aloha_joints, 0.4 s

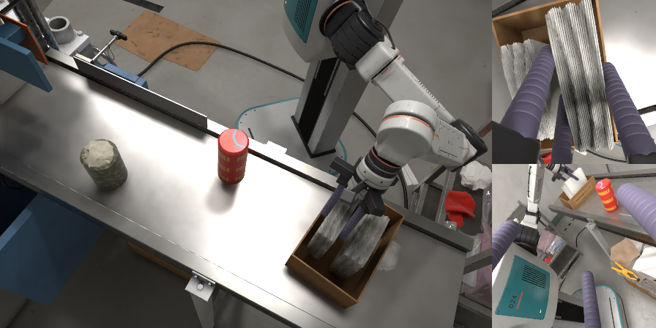R joints 146 61 58 113 25 -66 113, 450 -57 1309, -14 96 -24, 95 20 25, 116. L joints 122 122 98 121 -51 -136 -102, 312 675 1079, 36 26 -90, 58 -81 0, 55. Torso joints 678. Camera 635 855 1803, -21 -44 -87, -95 32 7
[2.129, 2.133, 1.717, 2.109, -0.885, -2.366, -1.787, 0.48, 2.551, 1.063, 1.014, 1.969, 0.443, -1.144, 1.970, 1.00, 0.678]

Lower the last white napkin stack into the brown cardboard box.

[2.190, 2.196, 1.609, 2.147, -0.991, -2.296, -1.854, 0.42, 2.550, 1.063, 1.014, 1.969, 0.443, -1.144, 1.969, 1.00, 0.678]
